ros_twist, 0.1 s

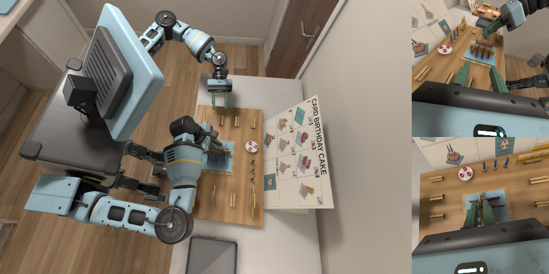R 500 32 132, 63 4 -78, 6 -100 0, 13. L 485 225 140, 10 -92 -38, -99 -11 -1, 44. Base. Camera 501 -273 898, -7 41 -91, 99 12 -3

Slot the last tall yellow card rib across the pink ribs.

right_twist: {linear: {x: 0.076, y: -0.086, z: 0.010}, angular: {x: 0.03, y: -0.02, z: 0.69}}
right_gripper: {position: 0.013}
left_twist: {linear: {x: 0.000, y: 0.000, z: 0.000}, angular: {x: 0.00, y: 0.00, z: 0.00}}
left_gripper: {position: 0.044}
cmd_vel: {linear: {x: 0.000, y: 0.000}, angular: {z: 0.00}}
